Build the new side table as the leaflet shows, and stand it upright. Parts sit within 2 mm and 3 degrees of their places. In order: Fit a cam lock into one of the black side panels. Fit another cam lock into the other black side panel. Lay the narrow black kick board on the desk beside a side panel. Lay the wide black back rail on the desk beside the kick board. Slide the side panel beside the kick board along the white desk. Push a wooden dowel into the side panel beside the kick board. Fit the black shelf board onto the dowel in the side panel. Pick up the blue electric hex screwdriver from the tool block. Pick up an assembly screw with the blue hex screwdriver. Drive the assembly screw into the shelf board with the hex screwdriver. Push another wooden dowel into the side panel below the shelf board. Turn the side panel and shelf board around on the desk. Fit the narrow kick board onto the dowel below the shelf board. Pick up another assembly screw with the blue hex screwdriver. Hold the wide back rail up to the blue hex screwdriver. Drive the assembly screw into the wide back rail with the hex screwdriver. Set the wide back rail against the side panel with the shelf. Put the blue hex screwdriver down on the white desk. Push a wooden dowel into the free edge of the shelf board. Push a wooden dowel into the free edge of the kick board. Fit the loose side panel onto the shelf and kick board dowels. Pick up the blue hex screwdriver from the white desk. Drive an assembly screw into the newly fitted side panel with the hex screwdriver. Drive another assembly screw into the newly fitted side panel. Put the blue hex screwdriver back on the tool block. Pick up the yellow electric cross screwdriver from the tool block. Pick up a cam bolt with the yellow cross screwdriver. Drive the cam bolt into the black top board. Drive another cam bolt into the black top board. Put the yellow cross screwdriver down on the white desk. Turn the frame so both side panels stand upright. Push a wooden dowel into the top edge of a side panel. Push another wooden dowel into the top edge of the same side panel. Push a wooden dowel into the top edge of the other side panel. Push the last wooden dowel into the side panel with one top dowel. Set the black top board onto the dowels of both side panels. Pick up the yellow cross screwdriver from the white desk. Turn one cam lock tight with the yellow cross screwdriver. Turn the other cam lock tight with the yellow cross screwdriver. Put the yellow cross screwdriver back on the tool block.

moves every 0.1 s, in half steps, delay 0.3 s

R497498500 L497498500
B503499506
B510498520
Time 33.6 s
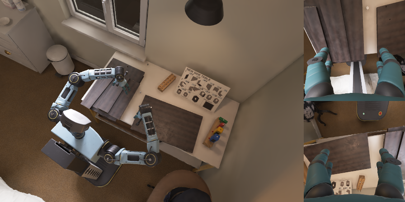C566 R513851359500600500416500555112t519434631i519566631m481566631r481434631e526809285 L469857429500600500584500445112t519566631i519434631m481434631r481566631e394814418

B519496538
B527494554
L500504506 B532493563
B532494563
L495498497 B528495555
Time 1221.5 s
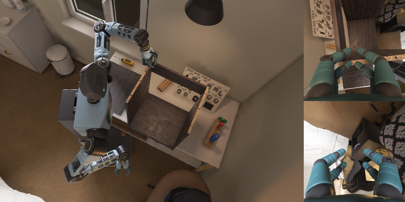C566 R479882270501587451600500503040t519472631i519528631m481528631r481472631e414811266 L523777432534591477444500417012t519514631i519486631m481486631r481508628e443756481

L509540508r500517508
L509542508r500518508
Lr500520509
L511538509500502500500r500522509
L511536509r500524509
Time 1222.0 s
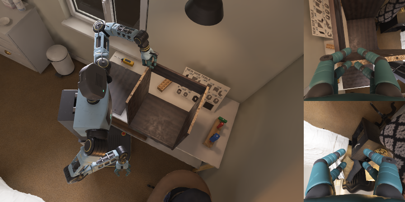C566 R479882270501587451600500503040t519472631i519528631m481528631r481472631e414811266 L522779432534591478444500417012t519514631i519486631m481486631r481507628e443755481

Lr500525509
Lr500527510
Lr500527509
L509522508r500527509
L508500506r500527509
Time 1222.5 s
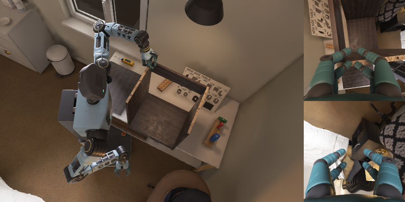C566 R479882270501587451600500503040t519472631i519528631m481528631r481472631e414811266 L522779432533592478444500417012t519514631i519486631m481486631r481507628e443755481

L508478506r500528509
L507460502r500526507
L503456495r500521504
L498464491r500492497
Lr500482495
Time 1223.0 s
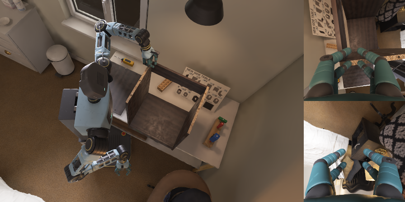C566 R480881272501587450600500503040t519472631i519528631m481528631r481472631e414811266 L524778434532592477443500418012t519514631i519486631m481486631r481523635e444756481

Lr500482495
hold
hold
hold
L499500498
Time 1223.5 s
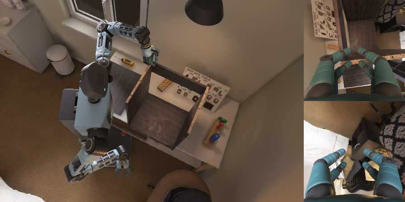C566 R480881271501587450600500503040t519472631i519528631m481528631r481472631e414811266 L524772432534591477443500418012t519514631i519486631m481486631r481517632e447756481

hold
L499500498
hold
L500502500
hold
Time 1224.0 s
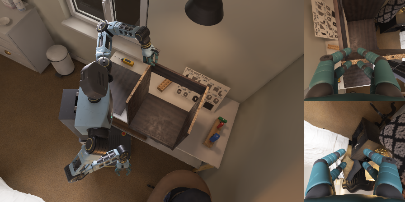C566 R480881271501587450600500503040t519472631i519528631m481528631r481472631e414811266 L524773433534591477443500418012t519514631i519486631m481486631r481514631e447756481

hold
hold
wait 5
L515494511500494500500
L533488527500488500500
L557484549500478500500
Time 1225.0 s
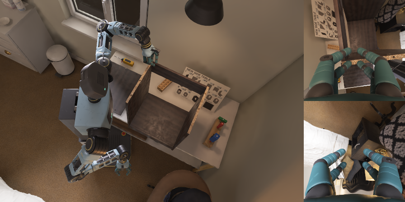C566 R480881271501587450600500503040t519472631i519528631m481528631r481472631e414811266 L524773433534591477443500418012t519514631i519486631m481486631r481514631e447756481

L574486563500472500500
L587490573500468500500
L594496581502466499500
L598504582502464499500
L598514585502462499500
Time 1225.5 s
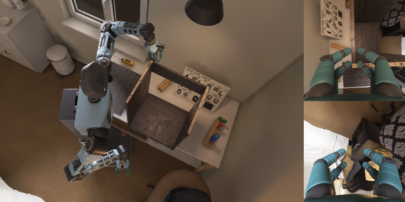C566 R480881271501587450600500503040t519472631i519528631m481528631r481472631e414811266 L533770441536591481453500412012t519514631i519486631m481486631r481514631e452757481

L596524584502462499500
Re499500498 L595534582503464497500e555508485
L592542579503464497500
L590548579503466497500
L587554576503466497500
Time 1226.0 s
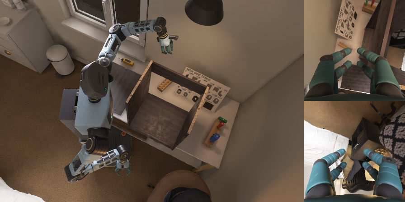C566 R480881271501587450600500503040t519472631i519528631m481528631r481472631e414811266 L553773459539592489476498403012t519514631i519486631m481486631r481514631e466760479

L586562574503468497500
L584568573503468497500
L580572571503468497500
L574572563503470497500
L566570557503474497500
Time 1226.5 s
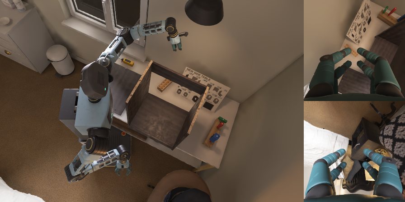C566 R480881271501587450600500503040t519472631i519528631m481528631r481472631e414811266 L572784475540592498499499400012t519514631i519486631m481486631r481514631e478762474

L553560547503478497500
L541546536503484497500
L524528522503490497500
hold
hold
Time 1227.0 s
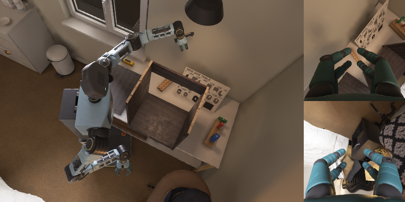C566 R480881271501587450600500503040t519472631i519528631m481528631r481472631e414811266 L587798488539592506517499402012t519514631i519486631m481486631r481514631e492764466

hold
hold
hold
hold
hold
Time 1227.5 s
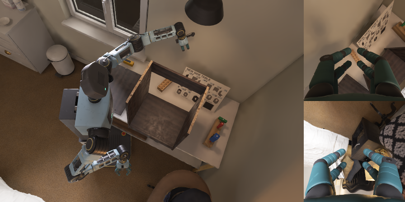C566 R480881271501587450600500503040t519472631i519528631m481528631r481472631e414811266 L589801490540591508520500402012t519514631i519486631m481486631r481514631e495765463

L497496497
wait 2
R499502498 L497498497
R499506498e501508502 L497504497e500502500
R499516498e501516502 L497514497e500512500
R499526498e500528500 L496524498e500524500
R499536498e500538500 L496534498e502536499
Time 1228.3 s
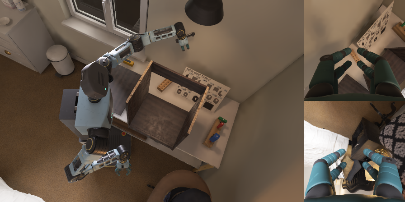C566 R480881271501587450600500503040t519472631i519528631m481528631r481472631e414811266 L589800490540591508520500402012t519514631i519486631m481486631r481514631e495765463

R499546498e500548500 L497544500e502546499
R499554498e500554500 L499552498e502552499
R499562498e501558502 L499562498e502558499
R497566500e501558502 L497564497e500560500
R497564500e501558502 L496562498e500560500
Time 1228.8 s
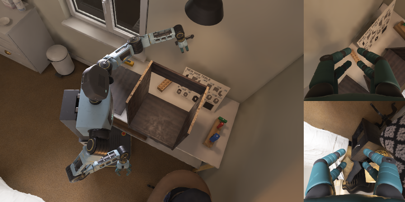C566 R480888271501587450600500503040t519472631i519528631m481528631r481472631e414816266 L589807490540591508520500402012t519514631i519486631m481486631r481514631e495770463

R497560500e501556502 L496556498e500558500
R499556498e500554500 L496554498e502556499
R499552498e500552500 L497550497e502552499
R499552498e502552499 L497550497e502552499
R499552498e500552500 L497548497e502550499
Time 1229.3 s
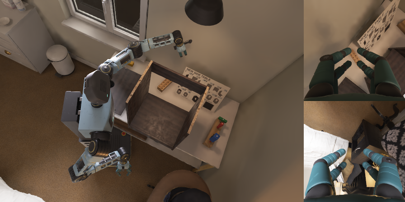C566 R480901271501587450600500503040t519472631i519528631m481528631r481472631e414828266 L589820490540591508520500402012t519514631i519486631m481486631r481514631e495782463

R497552497e500552500 L497548497e502550499
R497550497e500552500 L499548498e502550499
R499550498e500552500 L499548498e503552497
R499550498e502552499 L499548498e503552497
R499550498e500552500 L497550497e502552499
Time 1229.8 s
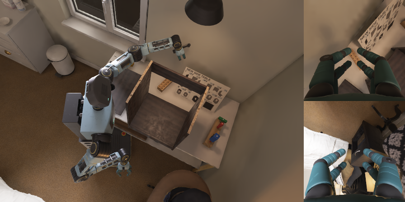C566 R480912271501587450600500503040t519472631i519528631m481528631r481472631e414839266 L589831490540591508520500402012t519514631i519486631m481486631r481514631e495792463

R499552498e500554500 L497550497e500552500
R497554500e500556500 L496552498e500554500
R497558500e501558502 L497554500e502556499
R499556498e500556500 L497554500e502556499
R499554498e500556500 L499552498e502554499
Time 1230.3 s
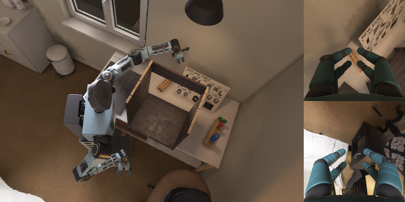C566 R480922271501587450600500503040t519472631i519528631m481528631r481472631e414849266 L589841490540591508520500402012t519514631i519486631m481486631r481514631e495803463

R499554498e502556499 L497552497e502556499
R499556498e502556499 L497552497e502556499
R499556498e500556500 L497554497e502556499
R499556498e500556500 L497554497e502554499
R499554498e500556500 L499552498e502554499
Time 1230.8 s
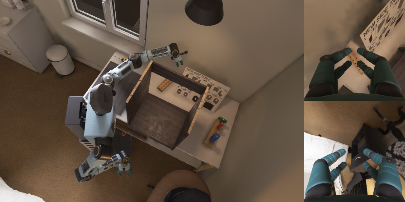C566 R480934271501587450600500503040t519472631i519528631m481528631r481472631e414861266 L589853490540591508520500402012t519514631i519486631m481486631r481514631e495814463

R499554498e500556500 L497552500e502556499
R499554498e500556500 L497552500e502556499
R499556498e500556500 L496554498e500556500
R497556500e500556500 L497554497e500554500
R497556500e500556500 L497554497e502556499
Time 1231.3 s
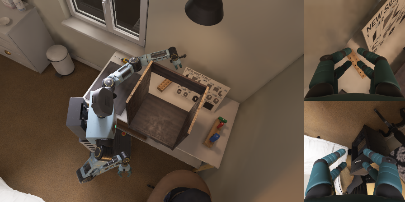C566 R480945271501587450600500503040t519472631i519528631m481528631r481472631e414872266 L589864490540591508520500402012t519514631i519486631m481486631r481514631e495826463

R499552498e500556500 L499550498e502554499
R499548498e499554498 L499546498e503552497
R499538498e499550498 L499536498e503546497
R499530498e499536498 L497526497e503534497
R500518500e500522500 L496516498e502522499
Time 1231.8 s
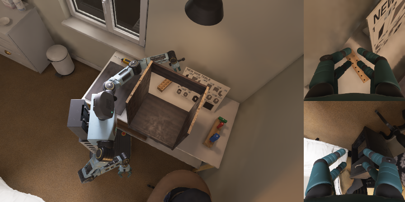C566 R480956271501587450600500503040t519472631i519528631m481528631r481472631e414883266 L589875490540591508520500402012t519514631i519486631m481486631r481514631e495837463

hold
hold
R499502498 L499500498
hold
hold
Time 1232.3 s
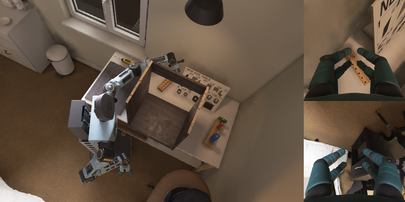C566 R480961271501587450600500503040t519472631i519528631m481528631r481472631e414890266 L589880490540591508520500402012t519514631i519486631m481486631r481514631e495844463

hold
L493518498t500502500i500499500m500499500r500501500
L489540496
L483566496
L482582494
L481586495500498500500
L483580496
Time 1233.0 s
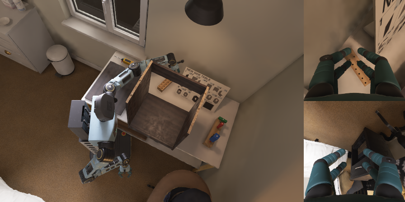C566 R480961271501587450600500503040t519472631i519528631m481528631r481472631e414890266 L588883490540591508521500402014t519515631i519485631m481485631r481515631e494845464

L490568498
L499558498
L506550500
L508544501
L506530500
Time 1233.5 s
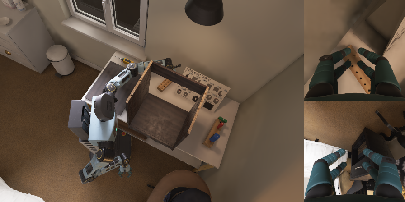C566 R480961271501587450600500503040t519472631i519528631m481528631r481472631e414890266 L585899489540591509521500402015t519516631i519485631m481485631r481515632e489852467

hold
hold
hold
hold
hold
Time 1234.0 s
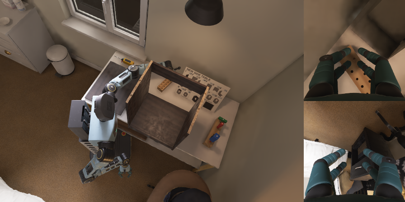C566 R480961271501587450600500503040t519472631i519528631m481528631r481472631e414890266 L587907490540591508521500402015t519516631i519485631m481485631r481515632e491855464

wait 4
L499500498
L502504499
L503508500502502499500
L504510499
L504512499
L504512499
L503510500
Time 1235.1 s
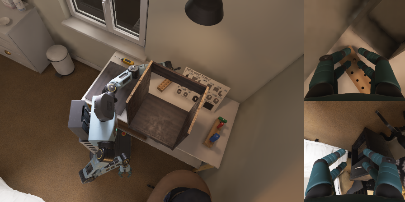C566 R480961271501587450600500503040t519472631i519528631m481528631r481472631e414890266 L587908490540591509521500402015t519516631i519485631m481485631r481515632e492855464

L500510500
L500508500
L499508498
L499508498
L499508498
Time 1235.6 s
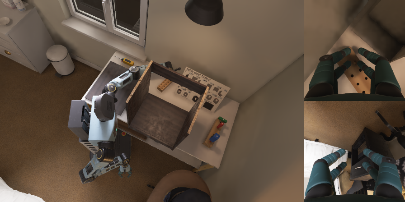C566 R480961271501587450600500503040t519472631i519528631m481528631r481472631e414890266 L588911490540591509520500402015t519516631i519485631m481485631r481515632e493856463

L499508498
L497508500
L499498498r500501500
hold
hold
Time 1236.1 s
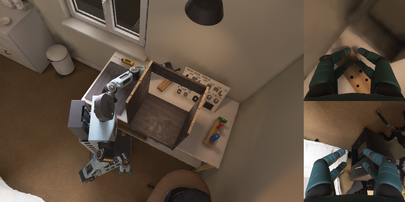C566 R480961271501587450600500503040t519472631i519528631m481528631r481472631e414890266 L588913490540591509520500402015t519516631i519485631m481484631r481515631e493857462

hold
L497498500
Lr500501500
Lt500495500i500505500m500505500r500496500
Lt500494500r500495500
Lt500494500i500505500m500505500r500495500
Lt500494500i500505500m500505500r500495500
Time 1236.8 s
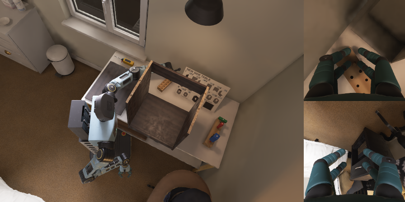C566 R480961271501587450600500503040t519472631i519528631m481528631r481472631e414890266 L588913490540591509520500402015t519516631i519485631m481485631r481515631e493857462

Lt500494500i500505500m500505500r500495500
Li500505500m500500499r500500499
Lt500498499i500502499m500504498r500496498
Lt500497498i500504498m500507497r500493497
hold
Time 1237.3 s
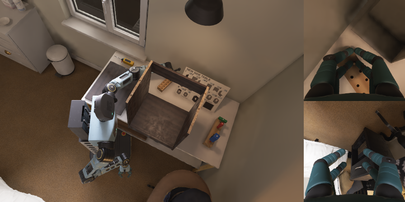C566 R480961271501587450600500503040t519472631i519528631m481528631r481472631e414890266 L588913490540591509520500402000t519508631i519491631m481489632r481511632e493857462

Li500504498m500506498r500494498
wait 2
L499496498
L499494498
L499490498
L499484498
L499480498
L499476498
L499472498
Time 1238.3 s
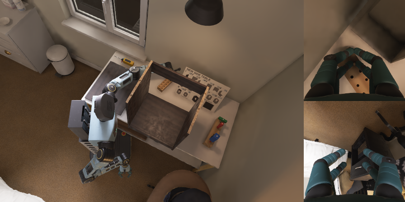C566 R480961271501587450600500503040t519472631i519528631m481528631r481472631e414890266 L588912490540591509520500402000t519505631i519493631m481490631r481510631e493857462

L499468498
L497464497
L497464497
L499472498t500498499i500503498
hold
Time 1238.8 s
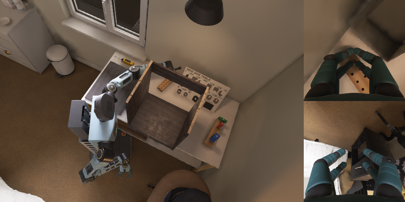C566 R480961271501587450600500503040t519472631i519528631m481528631r481472631e414890266 L589907490540591509520500402000t519505631i519493631m481490631r481510631e493855463

hold
hold
hold
B499500505
B497499514
B494497525
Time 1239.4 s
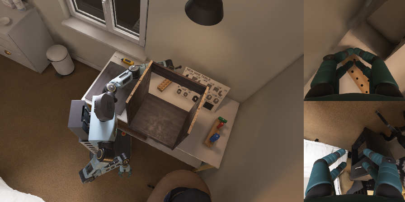C566 R480961271501587450600500503040t519472631i519528631m481528631r481472631e414890266 L589903490540591509520500402000t519505631i519492630m481490631r481510631e493854463

B492496535
B490496545
B488495553
B486494561
B484492569
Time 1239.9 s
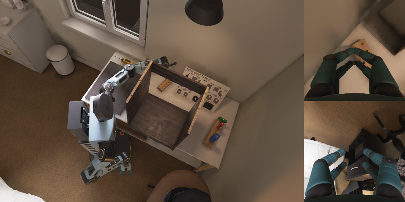C566 R484961274505587451599500511040t519472631i519528631m481528631r481472631e417890264 L575903501539591512528500404000t519505631i519492630m481490631r481510631e484854466

B483492575
B482491580
B482491583
B481491585
B481491585
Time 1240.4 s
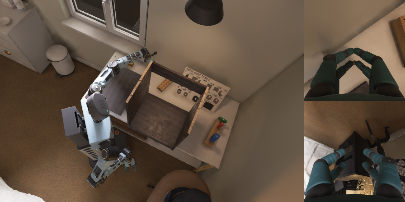C566 R493961284516587453594500534040t519472631i519528631m481528631r481472631e431890259 L529903526536591521550500413000t519505631i519492630m481490631r481510631e450854471

B481491585
B481491584
Lt500499499 B482491580
B483492575
B484493570
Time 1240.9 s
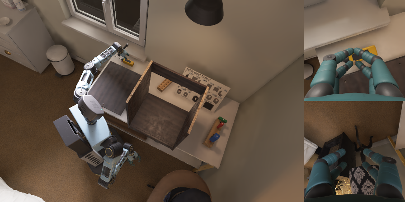C566 R502961300530587460580500560040t519472631i519528631m481528631r481472631e450890257 L464903541528591530573500432000t519505631i519492630m481490631r481510631e406854465

L500498497t500498499i500503499 B486494563
B488494555
B489495546
B491496537
B494497527
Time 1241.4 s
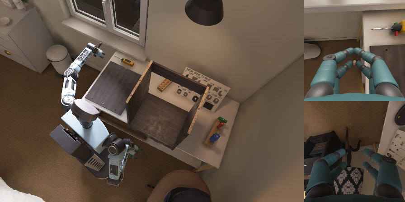C566 R505961314539587469562500578040t519472631i519528631m481528631r481472631e466890260 L408903538520591536588500453000t519506630i519492630m481490631r481510631e369854449

B497499516
Li500504499
hold
hold
hold
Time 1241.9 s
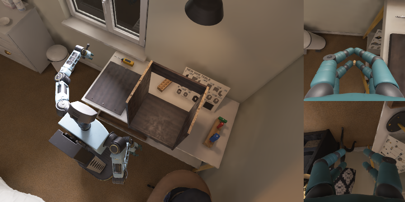C566 R506961320542587473554500584040t519472631i519528631m481528631r481472631e473890263 L386903533516591538592500462000t519506630i519492630m481490631r481510631e354854439

hold
hold
Lt500497499
Lt500498499i500503499
hold
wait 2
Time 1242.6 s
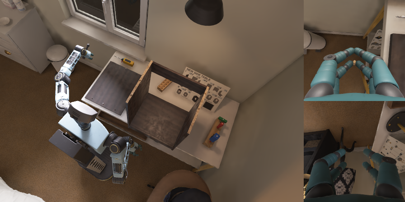C566 R506961320542587473554500584040t519472631i519528631m481528631r481472631e473890263 L386903533516591538592500462000t519506630i519493631m481490631r481510631e354854439

R500494497 L500492497
R500486497e500488500 L500484497e501488502
R500476497e500476500 L500474497e501476502
R500468500e500466503 L500464497t500497499e503464500
R500458500e500456503 L500456497e503456500
R500450500e501450502 L500446497e503448500
R500440497e502444499 L500438497t500498499e501442502
R500434497e500442497 L500432497e501440502
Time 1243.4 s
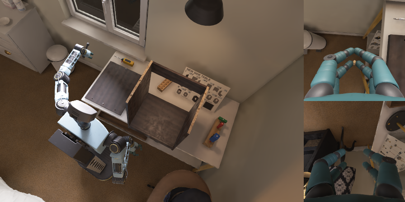C566 R506957320542587473554500584040t519472631i519528631m481528631r481472631e473887263 L386899533515591538592500462000t519506630i519493631m481490631r481510631e354851439

R500434497e500442497 L500432497e501442502
R500440497e500444500 L500436497e501444502
R499444498e500446500 L500442497e503444500
R500446497e500446500 L500444497e501444502
R500444500e500446500 L500442497e501444502
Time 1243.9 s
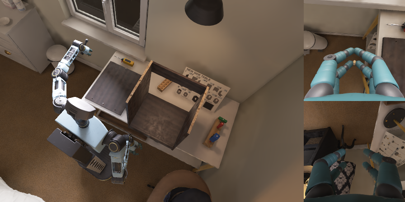C566 R506944320542587473554500584040t519472631i519528631m481528631r481472631e473876262 L386886533516591538592500462000t519506630i519493631m481490631r481510631e354839439

R502446499e501446502 L500444497e503446500
R502444499e501446502 L500442497e503444500
R500448497e500446500 L500446497e503446500
R500444497e500446500 L500442497e501444502
R499446498e500446500 L500442497e501446502
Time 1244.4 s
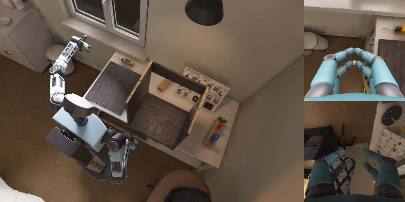C566 R506933320542587473554500584040t519472631i519528631m481528631r481472631e473865262 L386875533516591538592500462000t519506630i519493631m481490631r481510631e354828439

R499446498e498446501 L500442497e503446500
R500444497e498446501 L500442497e503444500
R500446497e500446500 L500444497e503444500
R500446497e501446502 L500444497e501446502
R500446497e501446502 L500442497e501446502
